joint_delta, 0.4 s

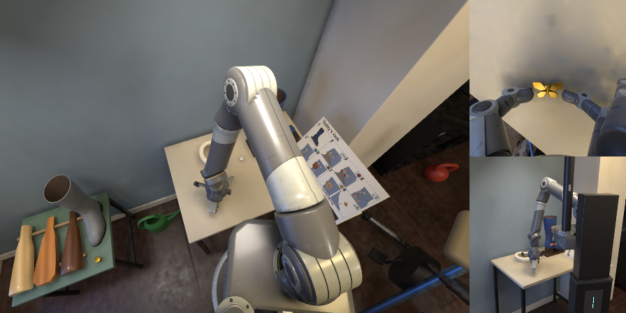R joints -24 65 18 118 -99 19 133, 353 271 14, 0 0 -100, 98 -19 0, 49, tips 0 -37 159, 30 124 157, 0 35 161, -30 124 157. Torso joints 892. Base. Head 5 59. Camera 8 163 1005, 51 4 -86, 9 -100 0

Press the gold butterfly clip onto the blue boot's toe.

R499500499500497499498491t500505499i500500500m500495499r500500500 B500500500
